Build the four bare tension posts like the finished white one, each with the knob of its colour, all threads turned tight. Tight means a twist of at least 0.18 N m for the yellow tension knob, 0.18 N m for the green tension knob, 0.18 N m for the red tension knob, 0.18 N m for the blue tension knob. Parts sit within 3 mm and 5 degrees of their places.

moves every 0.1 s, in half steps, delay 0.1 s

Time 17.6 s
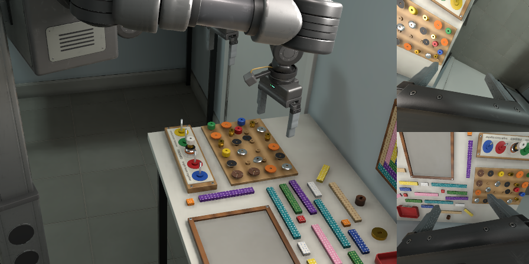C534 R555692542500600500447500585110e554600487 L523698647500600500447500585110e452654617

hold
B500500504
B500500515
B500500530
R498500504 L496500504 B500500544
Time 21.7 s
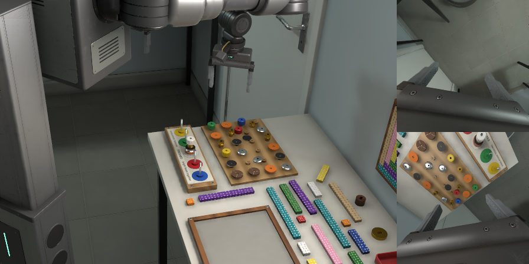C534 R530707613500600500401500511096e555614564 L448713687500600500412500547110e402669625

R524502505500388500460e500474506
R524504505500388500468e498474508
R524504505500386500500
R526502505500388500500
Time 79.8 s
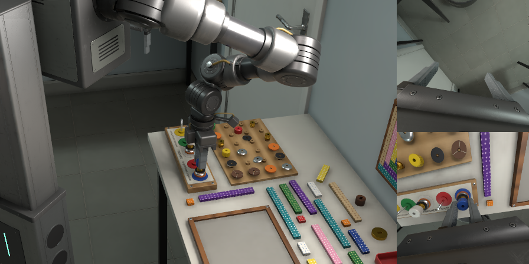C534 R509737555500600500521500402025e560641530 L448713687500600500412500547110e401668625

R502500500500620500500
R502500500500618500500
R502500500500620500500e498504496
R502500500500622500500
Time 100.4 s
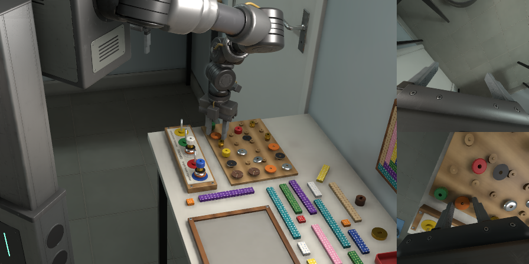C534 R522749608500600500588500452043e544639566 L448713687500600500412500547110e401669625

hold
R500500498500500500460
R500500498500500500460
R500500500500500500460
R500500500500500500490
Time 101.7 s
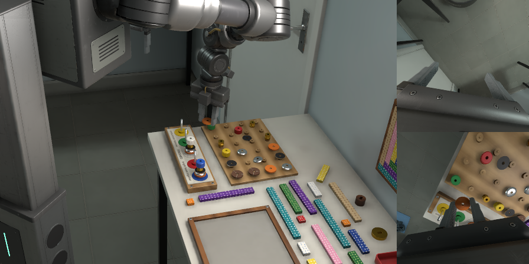C534 R512734608496600503588505452032e547632567 L448713687500600500412500547110e401668625

R414496506504500510500
R434504505
R458506502502500504500
R480504501
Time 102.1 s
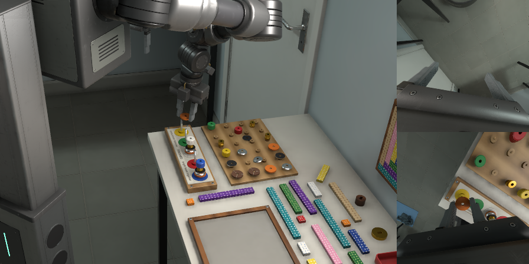C534 R496733610491599505587511452032e543634571 L448713687500600500412500547110e401668625

R492502500
hold
hold
R500502498
R498506498
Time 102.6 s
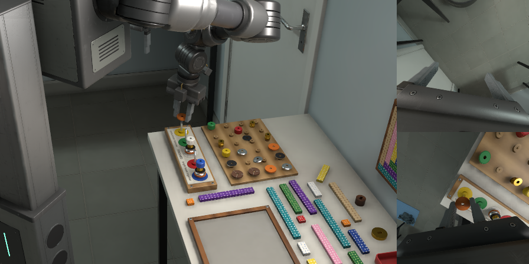C534 R494733610490599505587512452032e542635571 L448713687500600500412500547110e401668625

R498510498
R498512500
R500510500
R502510500
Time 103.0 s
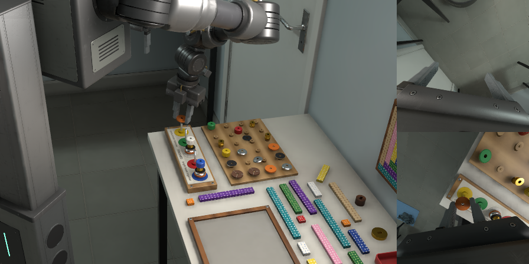C534 R494735609490599505587512452032e542636571 L448713687500600500412500547110e401668625

R502512498
R502512498
R502512498
R502512498500500498500
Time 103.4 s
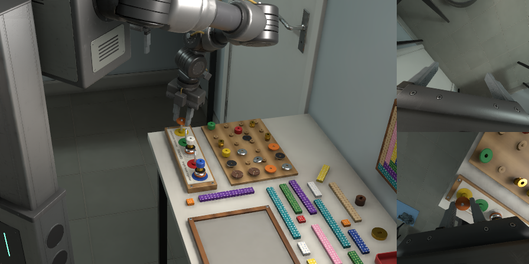C534 R494737609489599505587512452032e541638571 L448713687500600500412500547110e401668625

R500514498498500494500
R500514500494500490500
R500512500494500490500
R500512500494500492500
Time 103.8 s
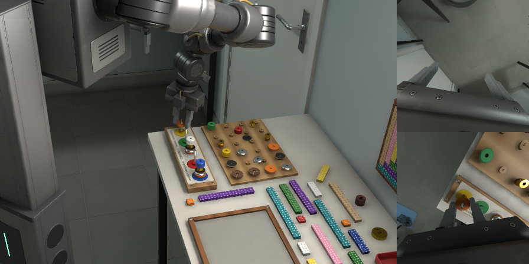C534 R494740609493600504587508452032e539639572 L448713687500600500412500547110e401668625

R500512500496500492500
R500510500496500492500
R500510500496500494500
R500512500
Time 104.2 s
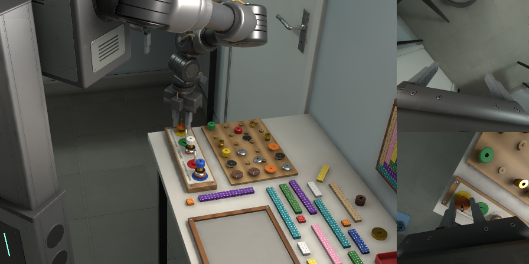C534 R494742609499600501588501452032e534640576 L448713687500600500412500547110e401668625

R498512498
R498512498
R500510500
R500506500
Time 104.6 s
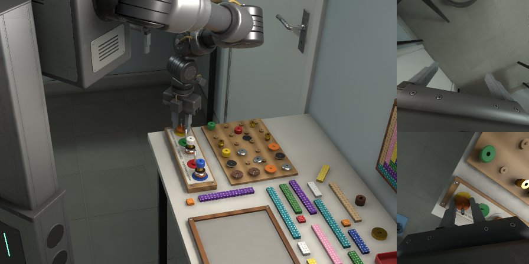C534 R494745609500600500588500452032e533642576 L448713687500600500412500547110e401668625

hold
hold
R500500500500500500510
R500500500500500500508
hold
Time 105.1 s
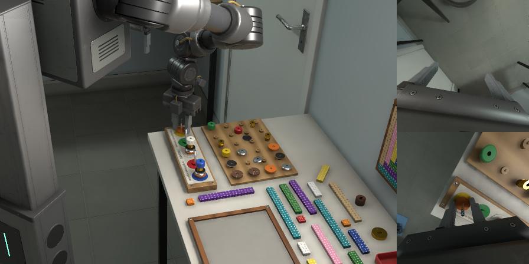C534 R494746609500600500588500452032e532642576 L448713687500600500412500547110e401668625

hold
R500492500
R500470500
R500448500e518464507
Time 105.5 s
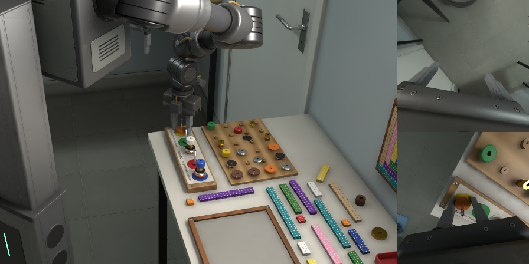C534 R494745609500600500588500452040e532642576 L448713687500600500412500547110e401668625

R502432500e522454509
R512432495e528454499
R535450484e541464480
R560472471e552472463
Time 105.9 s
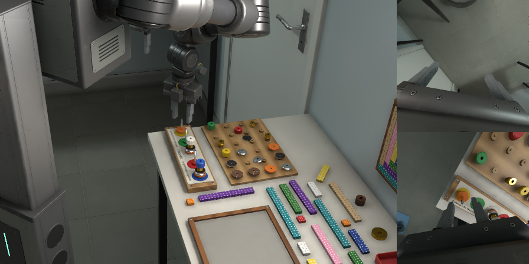C534 R495733609500600500588500452040e537634577 L448713687500600500412500547110e401668625

R582492460
R594504457
R598516455
R596524455
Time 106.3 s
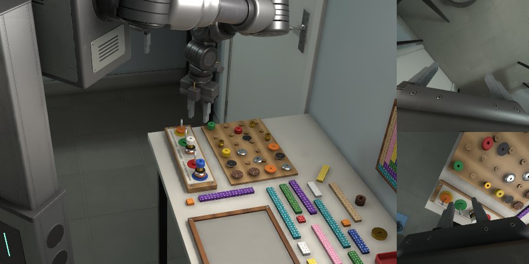C534 R510730602500600500588500452040e548630567 L448713687500600500412500547110e401669625

R596530455
R590530456
R586530460
R572524467e522496455
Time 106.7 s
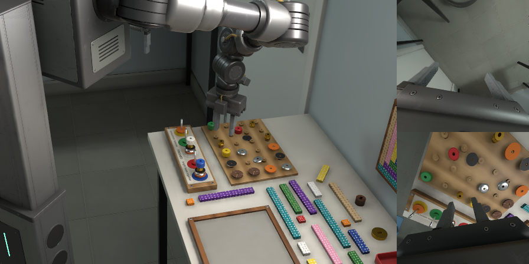C534 R529736593500600499588500452040e557630553 L448713687500600500412500547110e401669625

R555518475e516494469
R535510484
R516504493
hold
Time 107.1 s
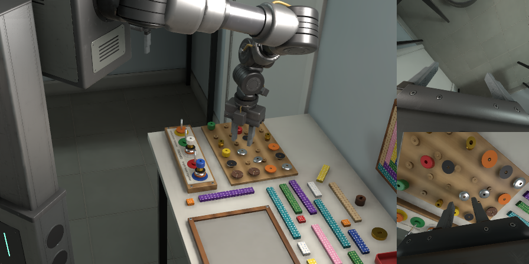C534 R541739588500600500588500452040e560629546 L448713687500600500412500547110e401669625

hold
R498512500
R498526500
R498536500
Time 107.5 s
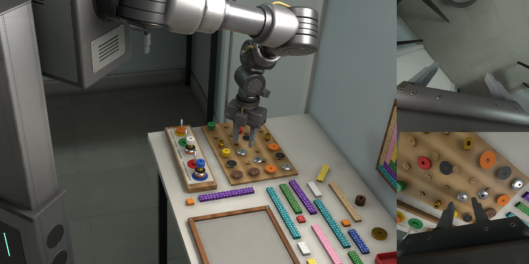C534 R541741587500600500588500452040e560630546 L448713687500600500412500547110e401669625

R500536500
R500528500
R500520498
R500510500
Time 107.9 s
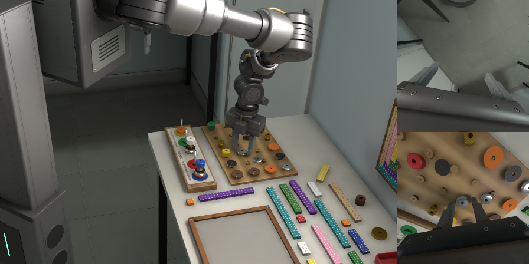C534 R541748587500600500588500452040e558634547 L448713687500600500412500547110e401669625

hold
hold
hold
R500500500500500500460
hold
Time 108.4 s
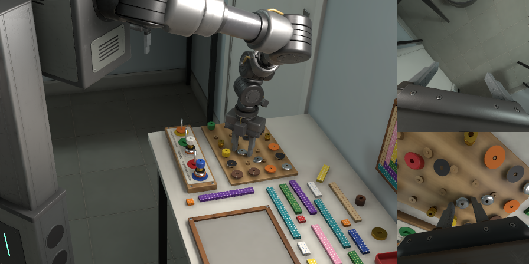C534 R541749587500600500588500452040e558635547 L448713687500600500412500547110e401669625

hold
hold
R498490500
R498470500
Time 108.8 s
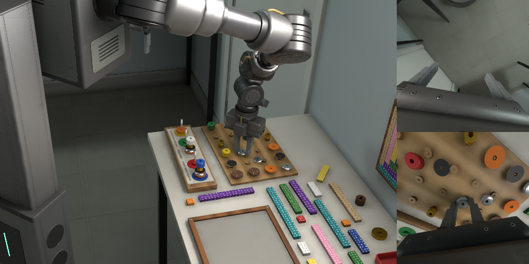C534 R541749587500600500588500452028e558635547 L448713687500600500412500547110e401669625

R490454506
R471448515502500502500
R445454525502500504500
R420462538502500504500
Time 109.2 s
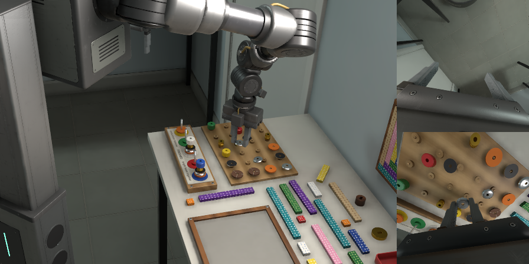C534 R537740589499600501588501452028e559631547 L448713687500600500412500547110e401669625

R404468545502500506500e475496553
R398468547504500506500e471496559
R400474547504500506500
R398484547504500506500
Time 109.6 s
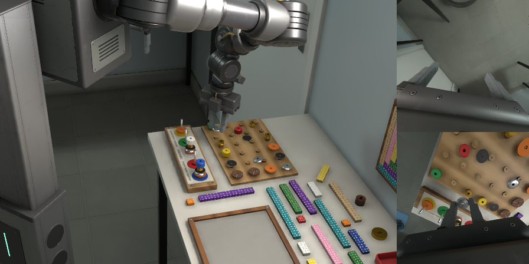C534 R519733598496600503588505452028e556630556 L448713687500600500412500547110e401668625

R402494545502500506500
R410502542502500506500
R426506534502500504500
R447506523
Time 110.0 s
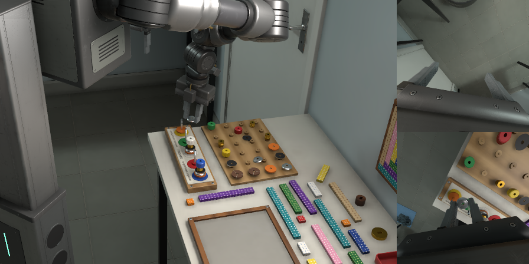C534 R500732607492600504587509452028e546633567 L448713687500600500412500547110e401669625

R469504513502500502500
R488502505
hold
R500498500
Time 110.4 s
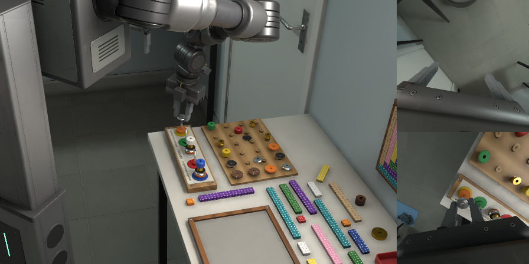C534 R494733609491599505587511452028e542635571 L448713687500600500412500547110e401669625

hold
R500500500
R500504500
R500510500
R500512500
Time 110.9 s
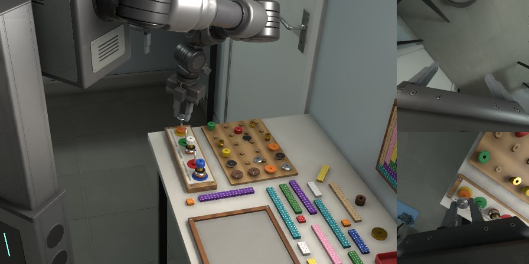C534 R494733609491599505587511452028e542635571 L448713687500600500412500547110e401669625

R500512500
R502510498
R502512498
R502512498
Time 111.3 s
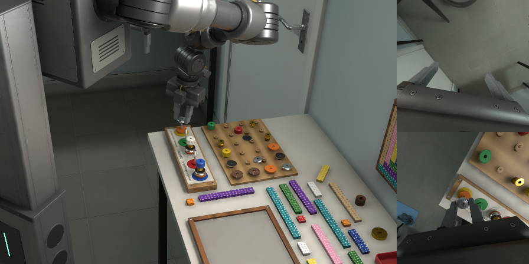C534 R494736609491599505587511452028e541637571 L448713687500600500412500547110e401669625

R502512498
R502512498
R502514498498500498500
R500512498496500494500
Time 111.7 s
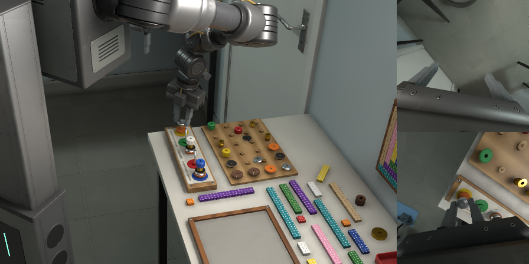C534 R494738609490599505587511452028e541638571 L448713687500600500412500547110e401669625

R500512500494500490500
R500512500494500490500
R500512500496500492500
R500512500496500492500
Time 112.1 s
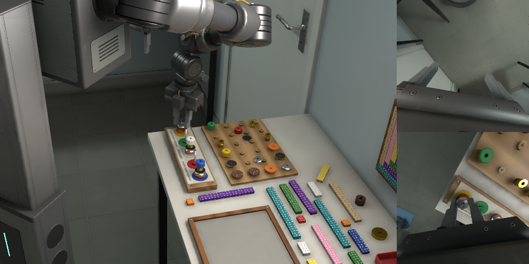C534 R494741609496600502588505452028e537639574 L448713687500600500412500547110e401669625

R500512500496500494500
R500510500
R500510500
R500508498
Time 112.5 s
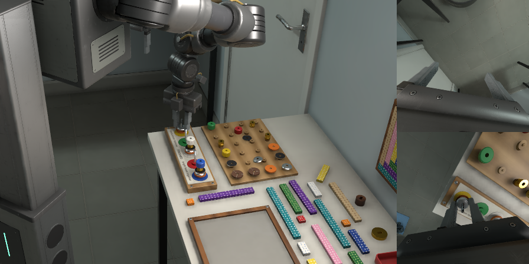C534 R494743609500600500588500452028e534641576 L448713687500600500412500547110e401669625

hold
hold
R500500500500498498511
hold
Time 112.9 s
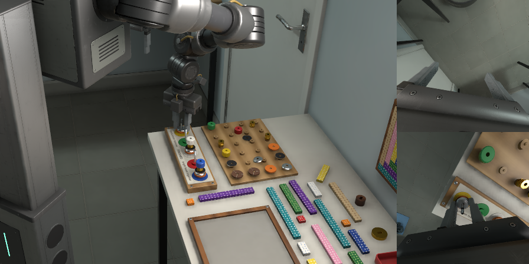C534 R494744609499600500588500452028e533641576 L448713687500600500412500547110e401669625

R500500500500500500500
hold
R500498500
R498482500
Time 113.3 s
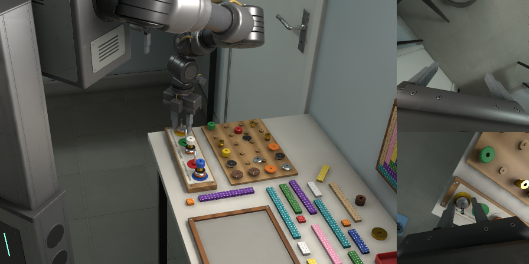C534 R494744609500600500588500452039e533641576 L448713687500600500412500547110e401669625

R500458500
R502440498e520458507
R506434494
R523448477
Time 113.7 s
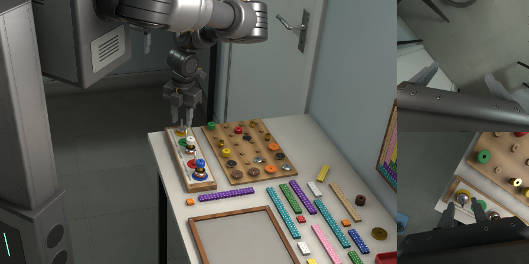C534 R494735609500600500588500452039e537634577 L448713687500600500412500547110e401668625

R544468456
R563488437
R574496428
R578506424
